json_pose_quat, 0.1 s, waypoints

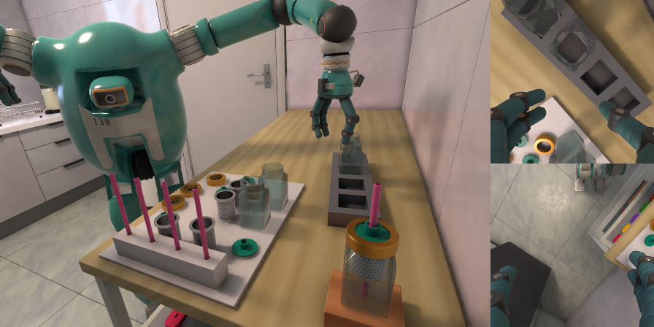R 395 -193 302, 0 0 -100, 0 100 0, 126, tips 0 -75 146, 12 74 147, -12 74 147. L 439 522 146, 1 1 -100, 99 16 1, 61, tips 0 40 145, 12 -39 147, -12 -38 147. Base. Camera 981 178 337, -90 20 -38, 25 96 -8
{"right": {"position": [0.395, -0.193, 0.302], "rotation": [0.000, 0.000, -1.000, 0.000], "gripper": 0.126, "thumb": [0.000, -0.075, 0.146], "index": [0.012, 0.074, 0.147], "middle": [-0.012, 0.074, 0.147]}, "left": {"position": [0.439, 0.522, 0.146], "rotation": [0.001, 0.647, 0.763, 0.006], "gripper": 0.061, "thumb": [0.000, 0.040, 0.145], "index": [0.012, -0.039, 0.147], "middle": [-0.012, -0.038, 0.147]}, "base": [0.000, 0.000, 0.000]}

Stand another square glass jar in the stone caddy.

{"right": {"position": [0.395, -0.193, 0.303]}, "left": {"position": [0.451, 0.464, 0.146], "rotation": [-0.001, 0.637, 0.771, 0.000], "gripper": 0.062, "thumb": [0.000, 0.041, 0.145], "index": [0.012, -0.040, 0.147], "middle": [-0.012, -0.039, 0.147]}}
